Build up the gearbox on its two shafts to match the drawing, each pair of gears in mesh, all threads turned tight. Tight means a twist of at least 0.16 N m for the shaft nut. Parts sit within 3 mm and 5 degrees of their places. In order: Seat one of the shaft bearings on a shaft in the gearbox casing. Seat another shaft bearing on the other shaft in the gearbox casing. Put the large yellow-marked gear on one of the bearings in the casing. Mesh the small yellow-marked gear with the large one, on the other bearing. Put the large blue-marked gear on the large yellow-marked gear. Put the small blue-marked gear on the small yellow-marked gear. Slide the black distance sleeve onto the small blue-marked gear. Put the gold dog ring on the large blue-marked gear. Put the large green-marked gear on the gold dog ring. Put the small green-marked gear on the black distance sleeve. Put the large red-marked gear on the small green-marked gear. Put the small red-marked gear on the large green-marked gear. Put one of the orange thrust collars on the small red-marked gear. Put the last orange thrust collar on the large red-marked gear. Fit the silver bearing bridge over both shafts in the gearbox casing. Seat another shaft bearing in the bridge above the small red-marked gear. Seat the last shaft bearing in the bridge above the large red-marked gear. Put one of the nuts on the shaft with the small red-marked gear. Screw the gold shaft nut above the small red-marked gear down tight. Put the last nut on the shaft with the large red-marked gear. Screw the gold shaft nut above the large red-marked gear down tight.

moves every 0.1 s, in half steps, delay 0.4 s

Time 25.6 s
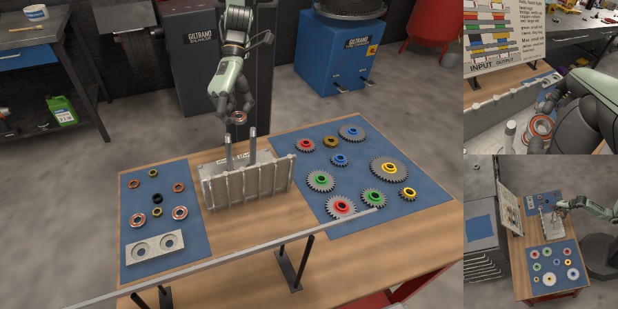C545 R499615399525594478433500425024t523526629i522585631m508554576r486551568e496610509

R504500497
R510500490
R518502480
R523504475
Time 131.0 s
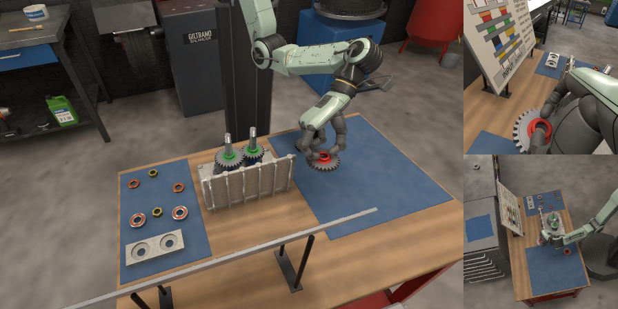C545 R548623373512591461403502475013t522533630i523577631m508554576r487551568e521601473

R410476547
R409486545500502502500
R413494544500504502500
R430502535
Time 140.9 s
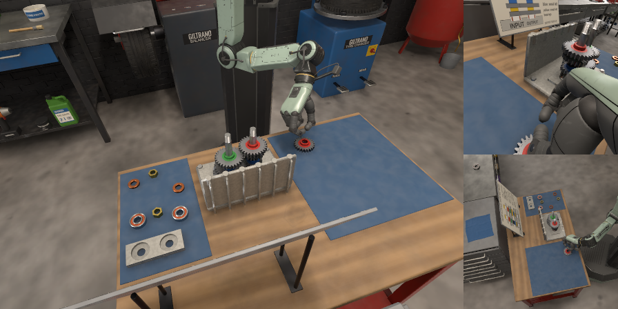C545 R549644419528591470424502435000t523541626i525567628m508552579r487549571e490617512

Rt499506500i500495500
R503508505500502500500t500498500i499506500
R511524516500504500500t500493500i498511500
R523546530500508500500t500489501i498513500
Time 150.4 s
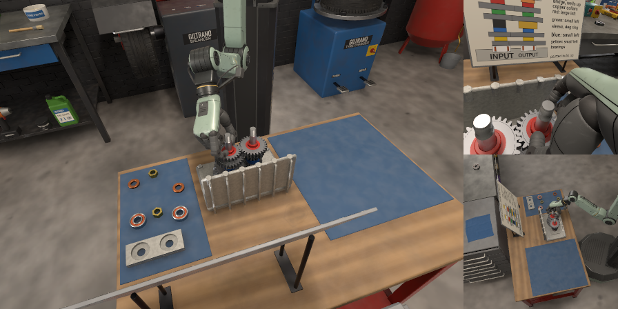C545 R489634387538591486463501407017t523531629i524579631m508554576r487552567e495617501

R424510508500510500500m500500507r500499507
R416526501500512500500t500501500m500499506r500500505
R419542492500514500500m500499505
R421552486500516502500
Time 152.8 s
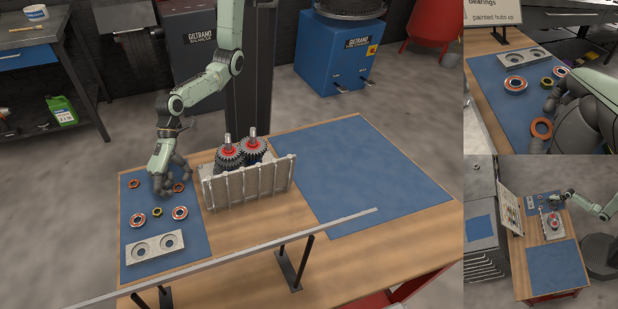C545 R447667379533591476439501421028t522524629i522589631m508553589r487549580e487616493

Rt500502500i500498500
R500500500t500505500i500495500
R500502500t500505500
Rt500504500i501495500
Rt500503500i501495500
Ri500495500
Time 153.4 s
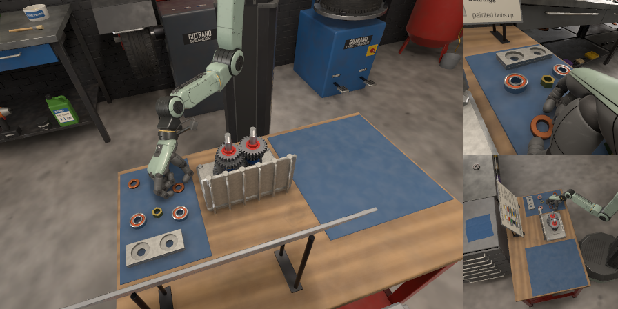C545 R447668379533591476439501421026t522525629i522588631m508553589r487549580e488616493

Rt500500499i500498499
Rt501505498i501494497m500500497r500500497
Rt501510496i502489495m500500496r500500496
Rt501511496i502489495m500500496
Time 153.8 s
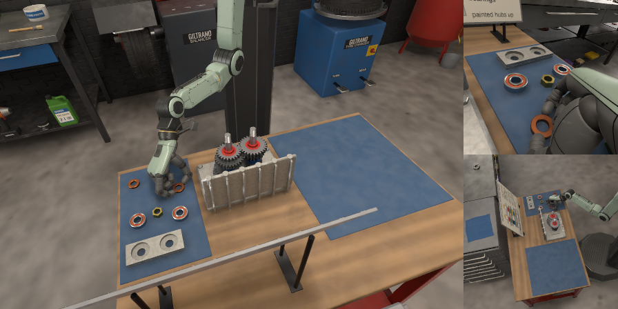C545 R447668379533591476439501421019t522529629i523582631m508553589r487549580e488616493

Rt501513496i502487495m500500496r500500497
Rm500500496r500500497
R500500500m500500496r500500497
R500494500t501513495m500500496r500501497
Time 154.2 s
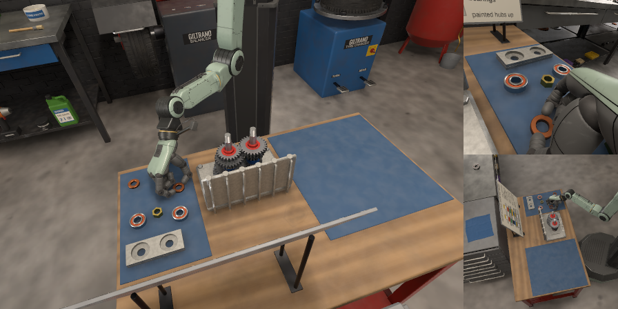C545 R447668379533591476439501421018t522530629i523580630m508553586r487549576e488616493

R502484500m500500496r500501497
R504472501
R509462504m500501497r500501497
R524442509
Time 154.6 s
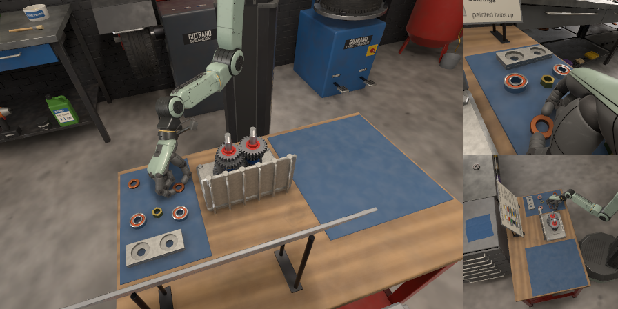C545 R447667379533591476439501421017t522530629i523580630m508553580r487549572e488616493

R542424516500502500500
R555418521500504500500r500501499
R562420524502504500500
R563420526
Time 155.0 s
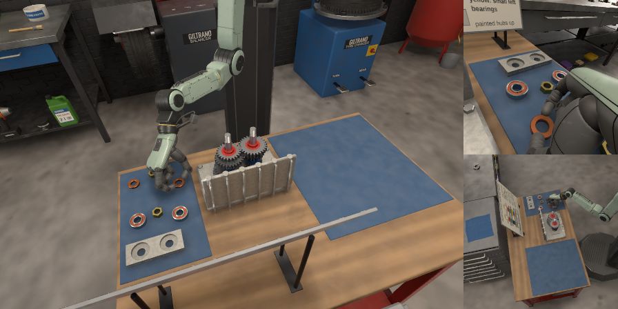C545 R449658380533591476439501421018t522530629i523580630m508554576r487551569e489616495

R563422526502502498500
R564422524500504498500
R564422524500504498500
R562424522502504498500
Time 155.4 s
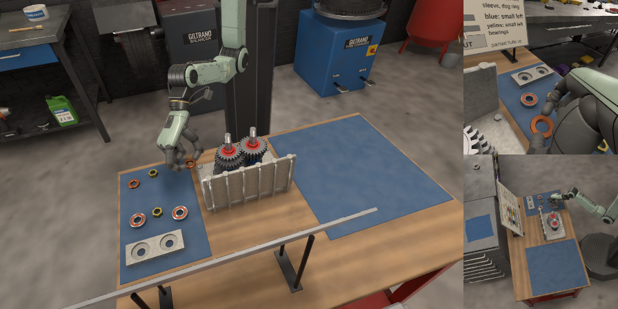C545 R461643385531592475436500423018t522530629i523580630m508554576r487552568e492617499

R557430521
R544452513502502500500
R528476506
R515490503
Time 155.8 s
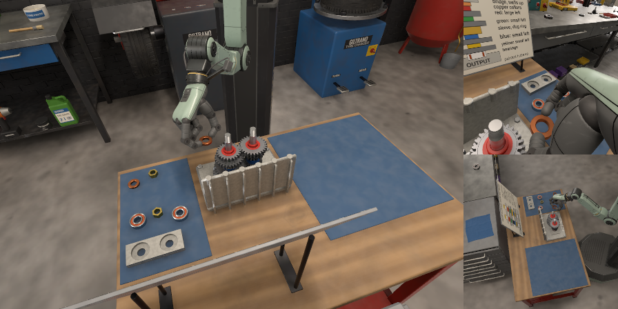C545 R476623391530591473433500426018t522530629i523580630m508554576r487552568e495617503

hold
hold
hold
R510500490
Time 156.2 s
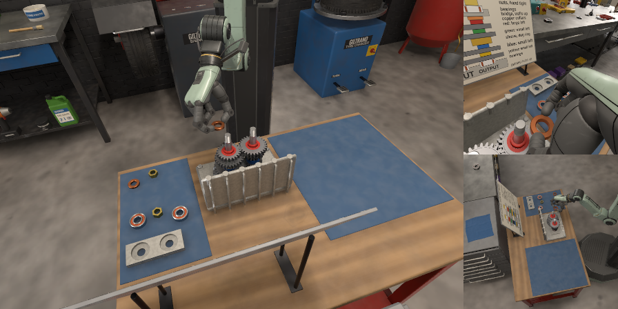C545 R483617393530592473432501427018t522530629i523580630m508554576r487552568e495617502

R521502481
R524506477
R522508477
R517512484
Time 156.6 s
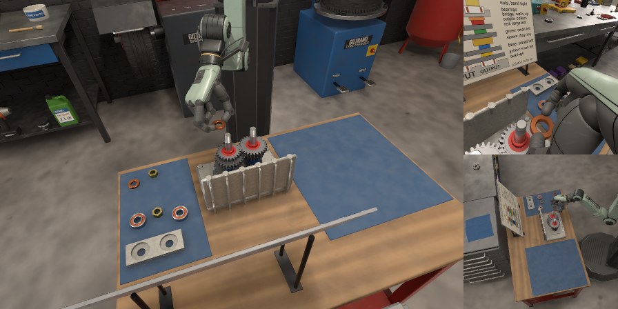C545 R484616392530591473432501426018t522530629i523580630m508554576r487552568e495617500

R509518492
R504520497
R500520500
R500520500
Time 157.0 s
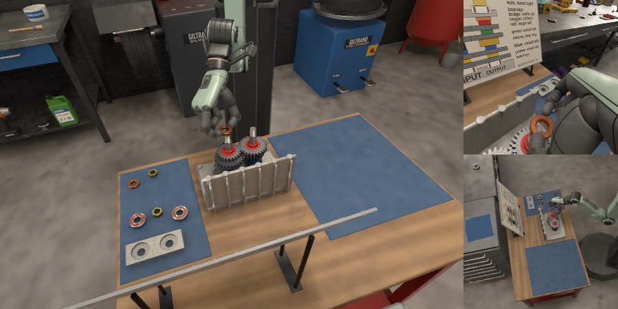C545 R488618388530592474432501426018t522530629i523580630m508554576r487552568e495617498

R500518500
R500518500
R500522502
R500528502
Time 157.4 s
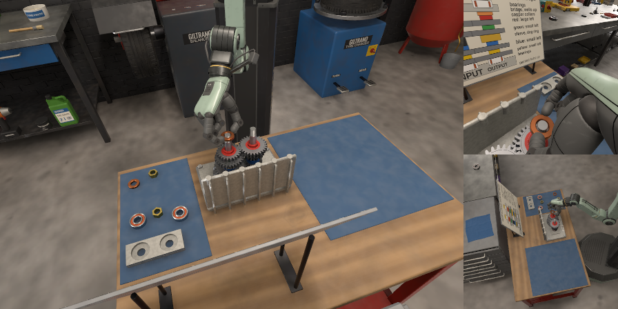C545 R489622387530592474432501426018t522530629i523580630m508554576r487552568e495617500

R500534500
R498528500
R498518500
R500508500
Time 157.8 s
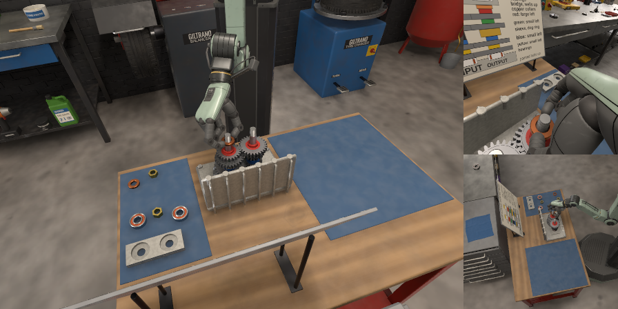C545 R489627387530592474432501426018t522530629i523580630m508554576r487552568e496617503

hold
hold
Rt500507497i501493498
R500500500t499500500i500499500
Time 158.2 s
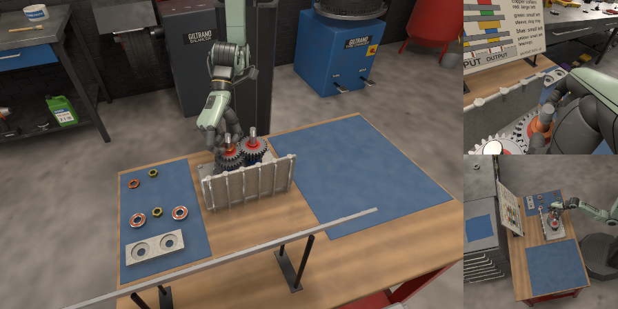C545 R489632387530591474432501426018t523530629i523580630m508554576r487552568e496617505

Rt500499500i500501500
hold
R500500500t500498500i500501500
R500498500t500498500i500501500
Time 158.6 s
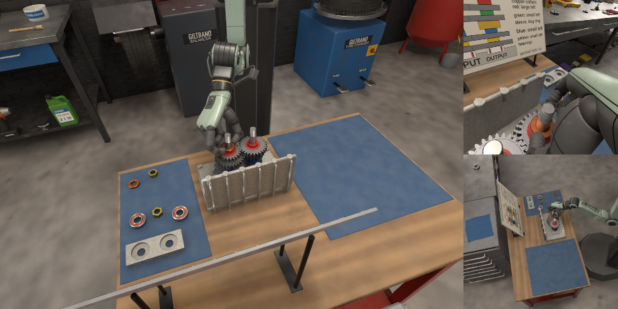C545 R489632387530591473432501426018t523530629i523581631m508554576r487552568e496617506

R496492503t500494501i499505500m500500501r500500501
R487486507500498500500t500495500i499507500m500499506r500498505
R468490511502494502500m500498509r500499506
R446500515503490504500m500498509r500499506
R425514513503486505500t499500499m500500507r500499506
R410522510503486505500r500498505
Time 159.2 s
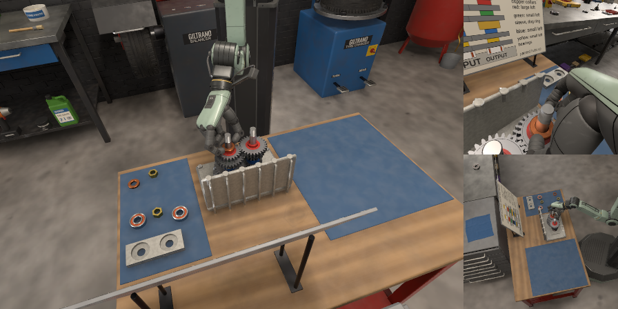C545 R488631388530592474432501426025t523525630i522585631m508554577r487551568e496617506

R406526501503486505500r500499504
R407530497503486505500m500500501
R407532493503486505500m500500501
R406534491503486504500
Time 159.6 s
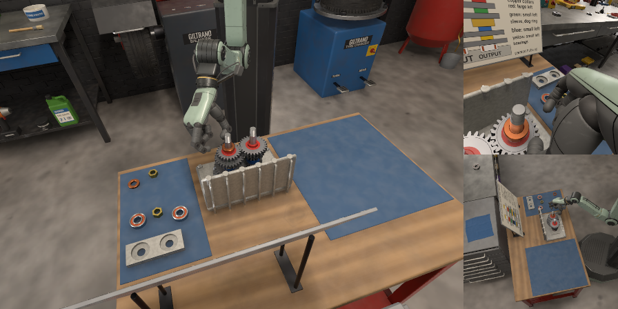C545 R477632391530593477438501421028t522523629i522589631m508552587r487550576e495617505

R406532491503486504500
R406532491501486506500
R408534490501486506500
R408534490501486504500
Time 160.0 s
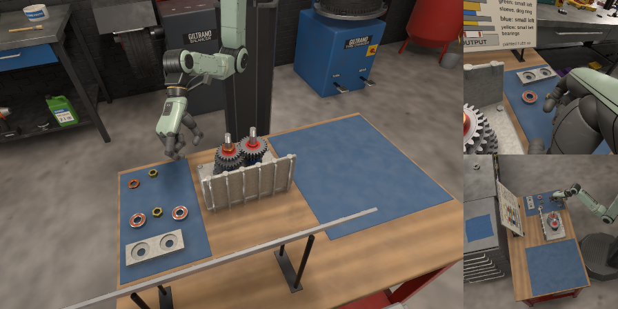C545 R456639390529594483448501415028t522523628i522589631m508552589r487549580e491617498

R409532492501486504500
R407532493501486504500
R409530492501488504500
R415528493501488504500
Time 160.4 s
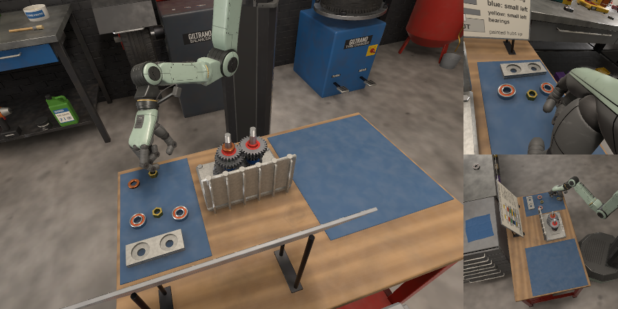C545 R433647388529595489459501409028t522523628i522589631m508552589r487549580e477613486

R436522495501490504500
R456516497501494504500
R479508498
hold
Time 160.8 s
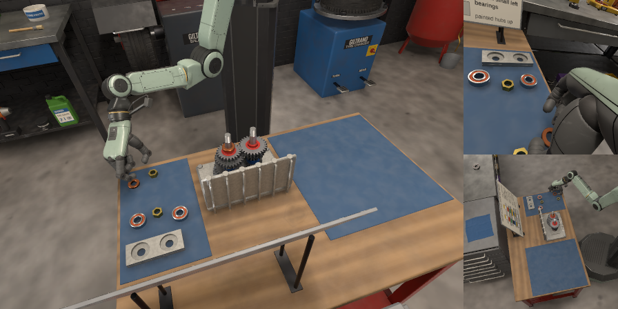C545 R415654387529596492469502405028t522523628i522589631m508552589r487549580e466609480

hold
hold
R509512496
R517526494
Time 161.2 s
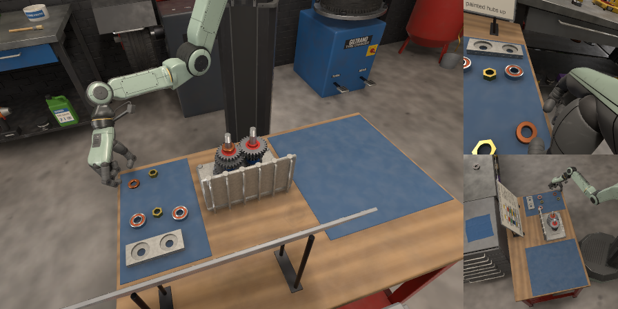C545 R404657386528596494474502403028t522523628i522589631m508552589r487549580e457604475

R520536496
R517538494
R511532496
R504522499
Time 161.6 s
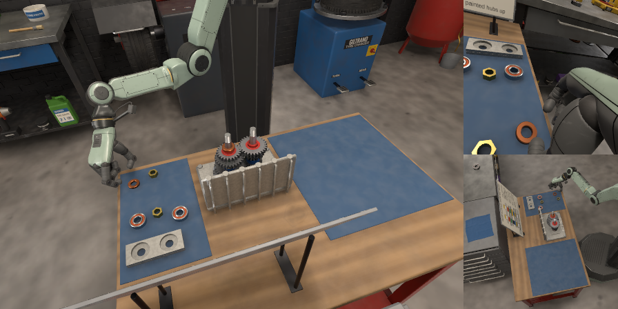C545 R405659386527596494474502403028t522523628i522589631m508552589r487549580e459605475

R500512500
hold
hold
R498500500t500502500i500499499
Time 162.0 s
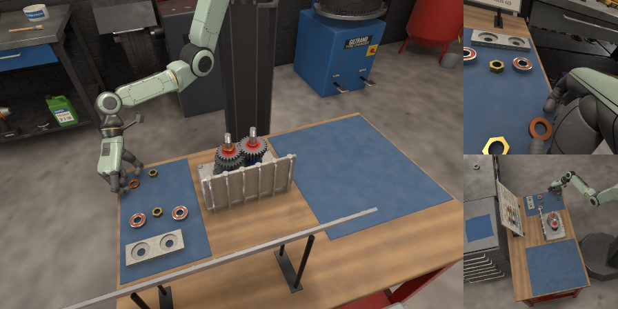C545 R408667385527596494474502403028t522523628i522589631m508552589r487549580e460605475

Rt501505501i501496500
Rt501505500i501495500
Rt500504500i500495500
Rt500503500i500495500
Ri501495500
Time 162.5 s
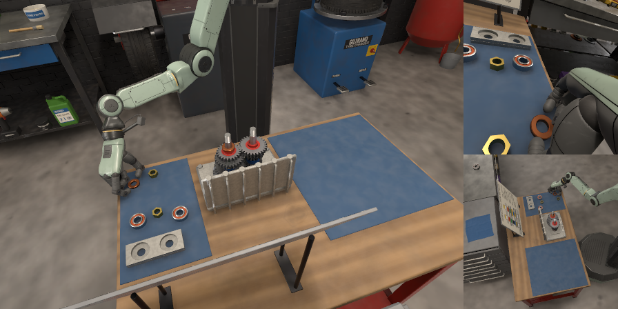C545 R408668385527596494474501404027t522524628i522589630m508552589r487549580e460605475

Rt500497500i501495500
Rt500501499i500497499m500500499r500500499
Rt501507498i501494497m500500496r500500496
Rt501513496i501491495
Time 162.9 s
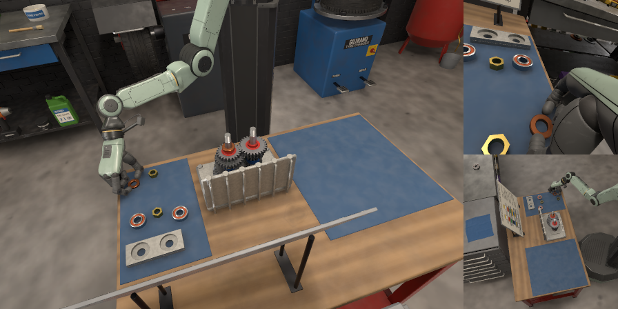C545 R408668385527596494474501404019t522529629i523582631m508552589r487549580e460605475

Ri502490496m500500496r500500496
R500500500t501509496i502491496m500500496r500500497
R500494500t500505498i501495498m500500496r500500497
R502486500t500503498i500496498m500500496r500500497
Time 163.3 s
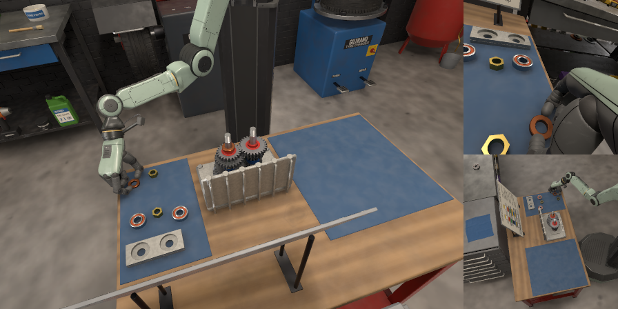C545 R408668385527596494474501404018t522529629i523580630m508552587r487549577e460605475

R506476501m500500496r500501497
R515466503500502500500m500500496r500501497
R536456507500506500500t500503499i501494498m500500497r500501497
R560450512500508500500t500505498i501492497m500501498
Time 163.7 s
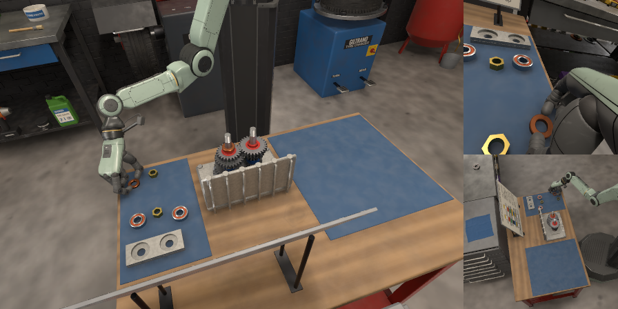C545 R408667385527596494474501404018t523530629i523581630m508553582r487549573e460605476

R575448515500510500500t500507497i502491496r500501498
R583448518500512500500t500508497i502490496m500501499r500502499
R588448519500512498500t500510496i502489495
R588450521500512498500i502488495
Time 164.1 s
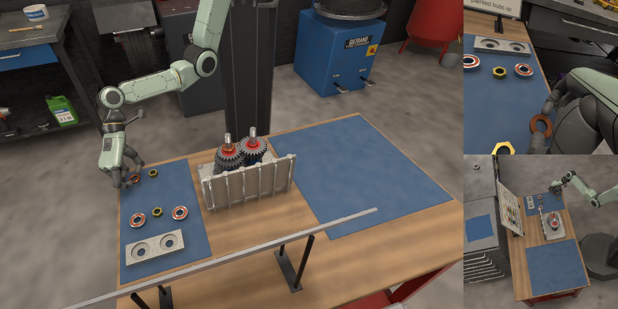C545 R414659386526596493471501404018t523530629i523581630m508553577r487550569e468609480

R586450521502514498500t501513495i502485494
R586450521502514498500
R588450519502512498500
R588452519500512498500
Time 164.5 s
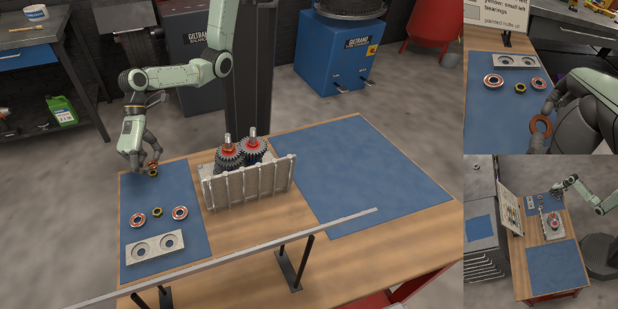C545 R430648389525596490463500407018t523530629i523581630m508554576r487552568e478614487

R588452519500512498500
R590454518502512498500
R591454516502512498500
R590456512502512500500
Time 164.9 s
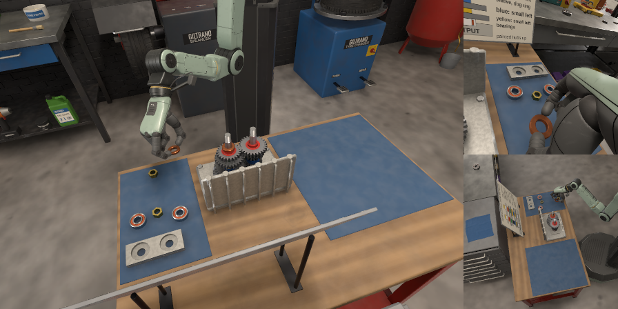C545 R451636394524596487452500412018t523530629i523581631m508554576r487552568e491617498

R590460510502512500500
R591464508500512498500
R591470504500512498500
R588474500502510498500
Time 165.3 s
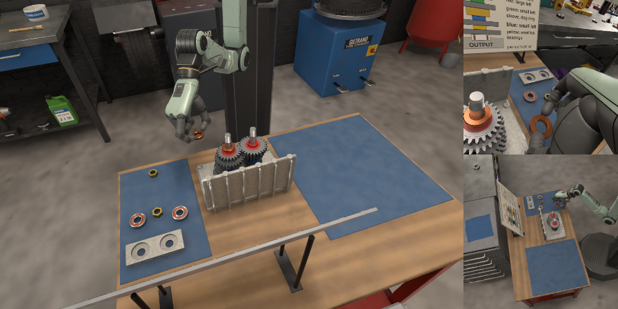C545 R468626398523596485444500417018t523530629i523581631m508554576r487552568e494617503

R573484499502508498500
R554496495
R532502495502502498500
hold
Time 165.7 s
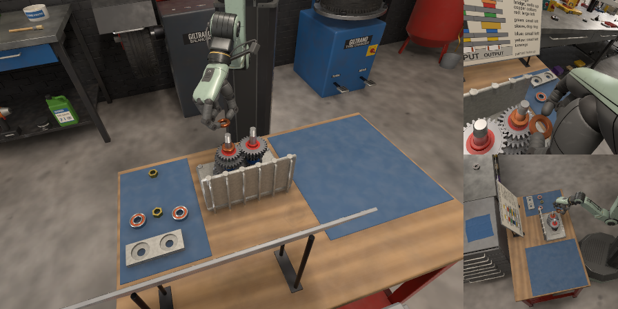C545 R488618400521596482436500423018t523530629i523581631m508554576r487552568e496617504

Rt500513495i502486494
Rt500509496i502490496m500500499r499500499
Rt499506498i501493498
R509500492
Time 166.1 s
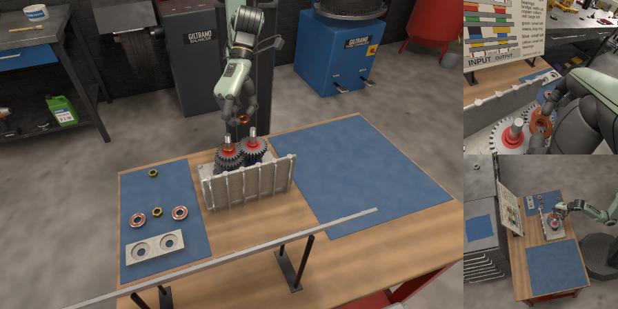C545 R501616399521596482432501427018t523530629i523581631m508554576r487552568e497617500

R517500484
R522502477
R524504477
R519510482
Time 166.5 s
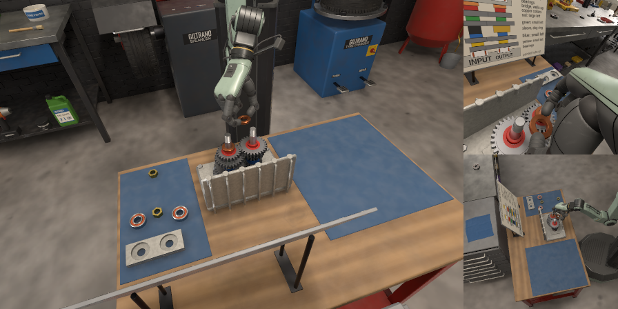C545 R501617399521596482432501426018t522530629i523581631m508554575r486552567e497617500

R510516490
R504518497
R502518500
R500520500
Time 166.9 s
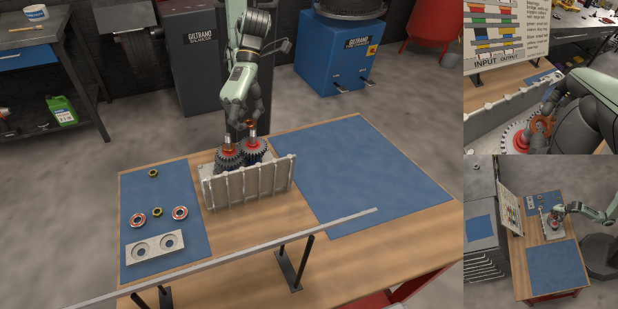C545 R505617394521596482432501426018t522530629i523581631m508554575r486552567e498617496

R500520500
R500518500
R500518500
R498526500
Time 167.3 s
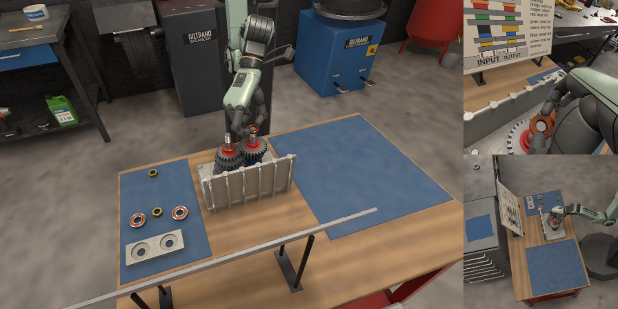C545 R507622393521596482432501426018t522530629i523581631m508554575r486552567e498617498

R498536500t501506498m500500501
R500532500i501493497
R500522500t501508497i501492497
R500510500t501506497i501493497
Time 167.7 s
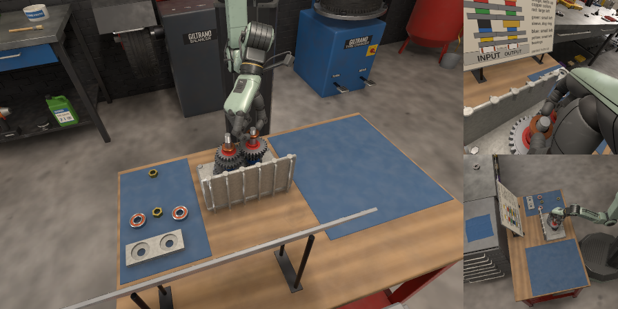C545 R507626393521596482432501426018t522530629i523581631m508554575r486552567e497617501

hold
R500504500t501508497i501492497
R500504500500500500500t501509496i502490496
Rt501511496i502489496
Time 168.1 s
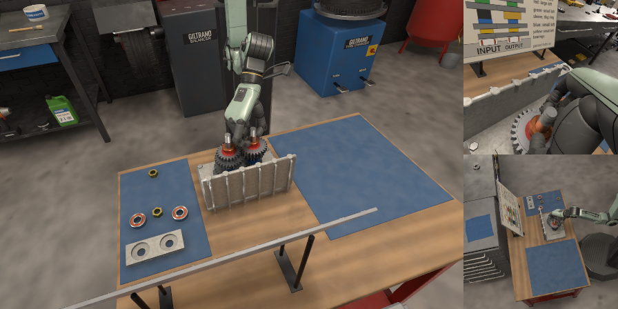C545 R506632393521596482432501426018t522530629i523581631m508554576r486552567e497617504

hold
Rt500505498i500495498
R500502500t500499500i499500500
Ri500501500
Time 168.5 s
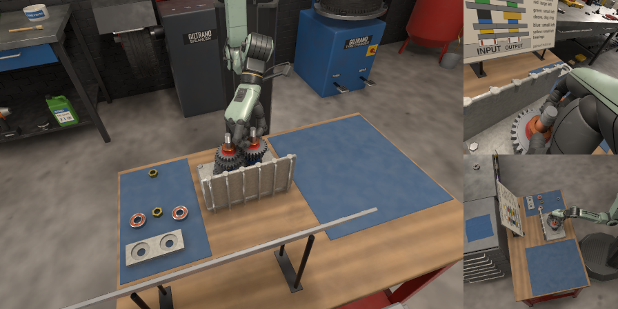C545 R506632393521596482432501426018t522530629i523581631m508554576r486552567e497617504

hold
R500500500t500498500i500502500
R500498500t500497500i500503500
R500490500t500494500i499507500m500499502r500499502
R500480502m500499507r500498506
R499468504500496502500m500498509
R497456505503494504500t500500499m500499508r501499507
